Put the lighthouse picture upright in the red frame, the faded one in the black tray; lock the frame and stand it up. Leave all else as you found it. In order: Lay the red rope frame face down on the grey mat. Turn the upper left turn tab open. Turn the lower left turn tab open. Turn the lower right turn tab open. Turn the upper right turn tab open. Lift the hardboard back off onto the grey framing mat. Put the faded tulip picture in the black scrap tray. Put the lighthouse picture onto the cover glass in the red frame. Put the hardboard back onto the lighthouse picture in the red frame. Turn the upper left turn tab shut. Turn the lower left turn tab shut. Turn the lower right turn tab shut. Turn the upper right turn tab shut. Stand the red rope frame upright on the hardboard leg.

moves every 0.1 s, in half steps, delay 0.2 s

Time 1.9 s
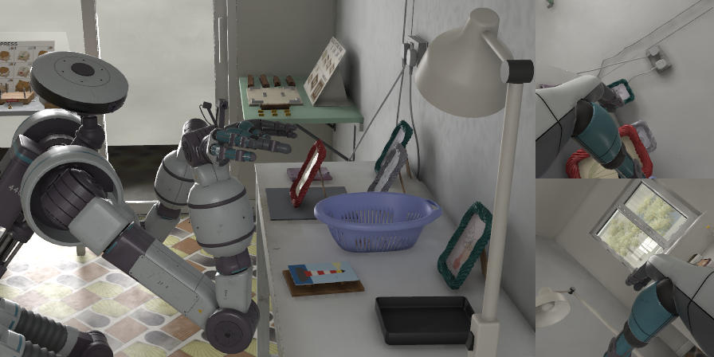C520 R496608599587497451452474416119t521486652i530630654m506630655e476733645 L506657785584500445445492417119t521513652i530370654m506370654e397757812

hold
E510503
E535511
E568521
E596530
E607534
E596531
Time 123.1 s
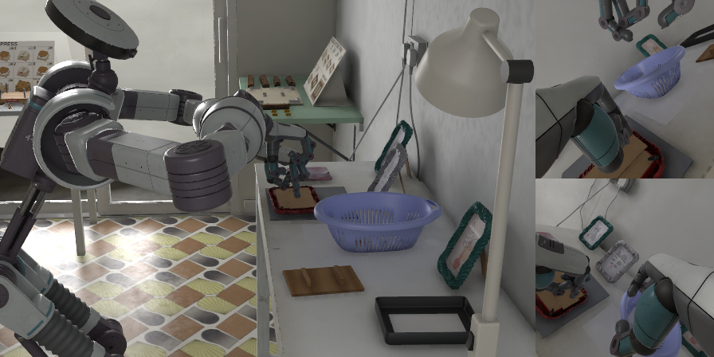C520 R516659716523597512585474546029t524524633i524592635m509554593e464616582 L520689748539591484416542534000t530445600i526441654m508446593e428658872

L518528499i500501500e503516491
L500524500
L496518503
L495510507
L494508511
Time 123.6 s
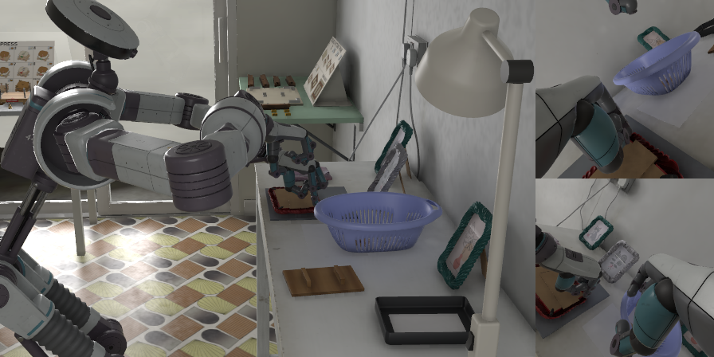C520 R516659716523597512585474546029t524524633i524592635m509554593e464616582 L530696748539591484416542534000t530445600i526440654m508446593e432661868

L496506515
L498506516
L505506517
L508506515i500502499
L508506511
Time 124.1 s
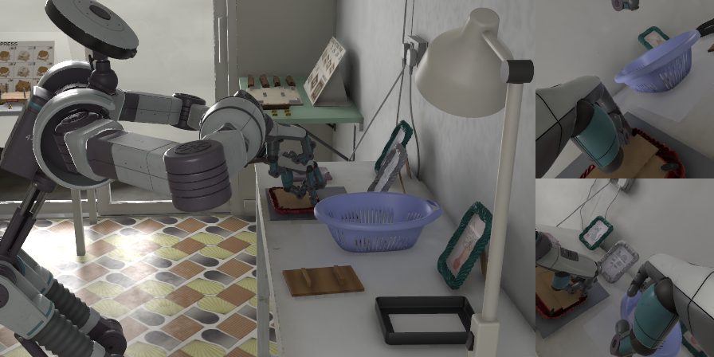C520 R516659716523597512585474546029t524524633i524592635m509554593e464616582 L529697751540590484416543534000t530445600i526439654m508446593e429661870

L505504503
L502492502
L499480506i500499500
L494480537e476474526
L489490573e448472542
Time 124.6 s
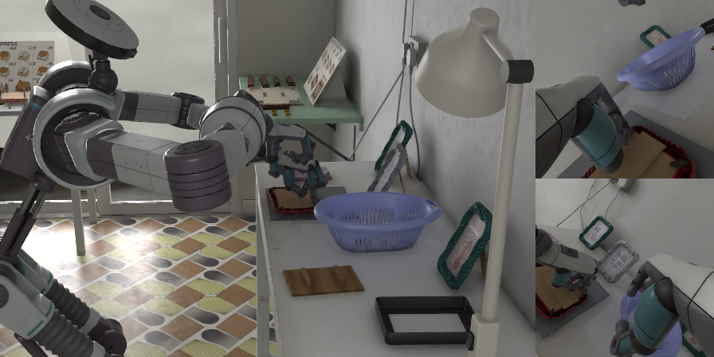C520 R516659716523597512585474546029t524524633i524592635m509554593e464616582 L531696753540590484416543534000t530446600i526441653m508446593e428661871

L488498597e429472551
L487500599e425472550
L486500597e426470546
L488500595e427468541
L488498595e427468537
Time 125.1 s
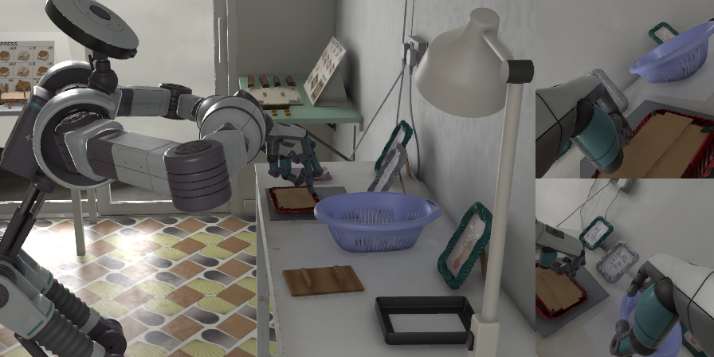C520 R516659716523597512585474546029t524524633i524592635m509554593e464617582 L528694773540590484416543534000t530446600i526441653m508446593e411653883

L489498589e436468530
L493510558e456488519
L497520523e484504504
L500522500e500510498
L501518496
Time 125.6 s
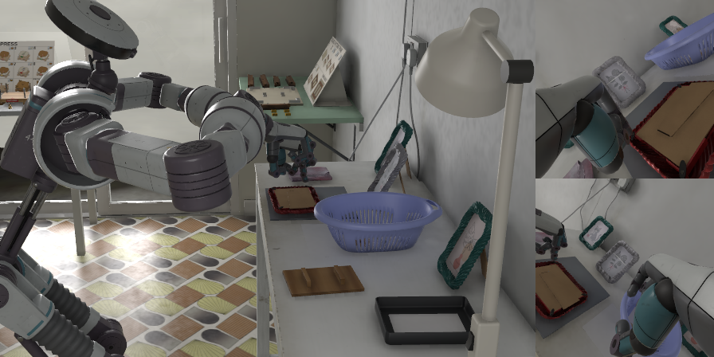C520 R516659716523597512585474546029t524524633i524592635m509554593e464616582 L525695792540590484416543534000t530446600i526441653m508446593e398648889

L497512492
L494506489i500498501
L498506484
L505506481
L509506482i499500500
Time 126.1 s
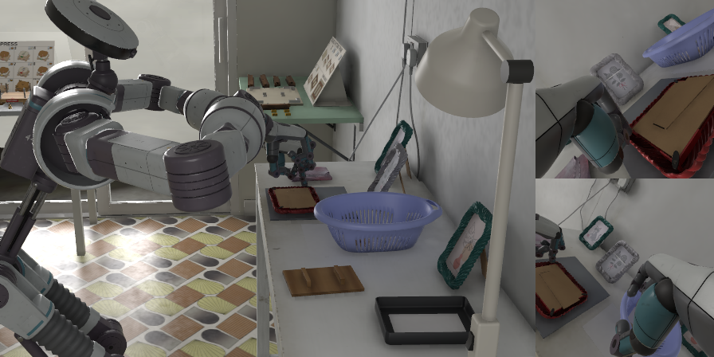C520 R516659716523597512585474546029t524524633i524592635m509554593e464616582 L525697791540590484416543534000t530446600i526440654m508446593e399650889

L514506486
hold
L506504497
L502492502
L501474504i500501500
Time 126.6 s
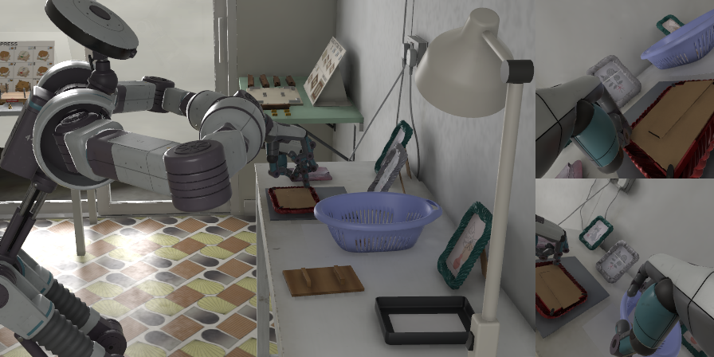C520 R516659716523597512585474546029t524524633i524592635m509554593e464616582 L526697788540590484416543534000t530445600i526440654m508446593e402651888

L490448514
L480428525e470450519
L473418533e463442520
L475424532i500501500e462448518
L485452519
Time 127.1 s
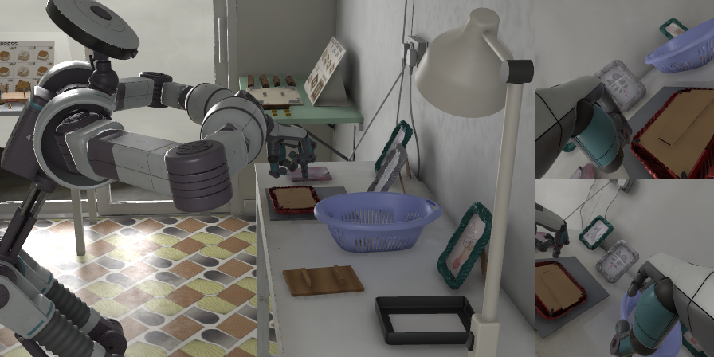C520 R516659716523597512585474546029t524524633i524592635m509554593e464616582 L524685791540590484416543534000t530445600i526440654m508446593e397642891

L495484507i500501500
hold
hold
R504510542499508506500t500501500i500499500 L505490519500500502500
R509520584496518513500i500498499 L508480537501502504500
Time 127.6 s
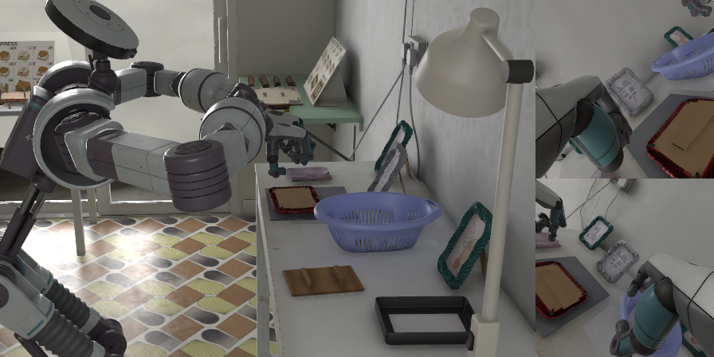C520 R516659716523597512585474546029t524524633i524592635m509554593e464616582 L521677795540590484416543534000t530445600i526441654m508446593e394638892

R515528609494524515500t500504500i501496499m500500498e621464631 L513476549501504506500
R517530611494524515500t500501500i500499500m500500501e608468637 L513482549501506506500
R514528605494524515500m500500501e595472645 L513476545503504504500
R511526601494524513500e583478645 L510472541503504504500
R509526600494522513500i500501500e570486643 L508474541501504504500e488480504
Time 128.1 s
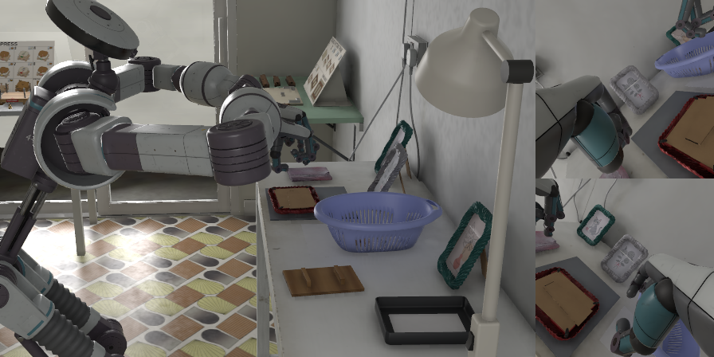C520 R518664735514599507593484533025t524527633i525589635m509554592e485611606 L523673803536592484416540536000t530445600i526441653m508446593e391633893

R511530601494522513500e559498637 L511476545501504504500
R511540597496520511500e548506626 L513474545503504504500e494478501
R507562586497516509500e539524611 L511482543503504506500
R502578564499508504500e526536581 L511478543501504506500
R497580547e519542556 L510474539501504504500
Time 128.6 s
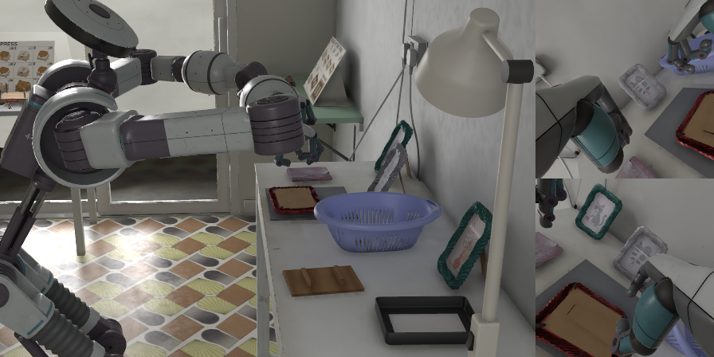C520 R521674763501600500599499513026t524526633i525591635m509554593e504610647 L526667816532593485416536540000t530445600i526441653m508446593e389627894

R495558523500500500500e509526533 L506484523
Re503510508
R500498500 L500496500502500500500
hold
hold
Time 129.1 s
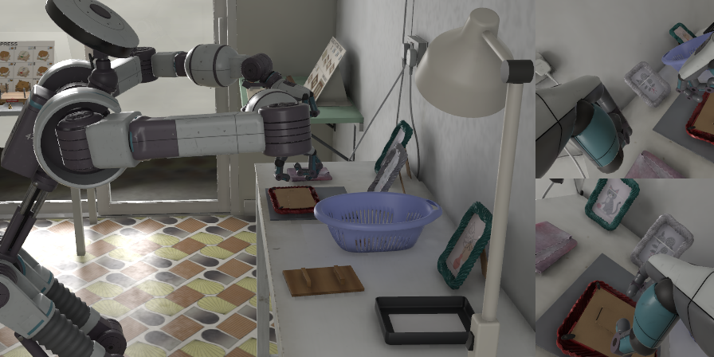C520 R521687771500600500599500510026t524526633i525591635m509554593e507616655 L528662822530594484416534542000t530445600i526441653m508446593e389626894

hold
hold
L500500500
R502502498
hold
hold
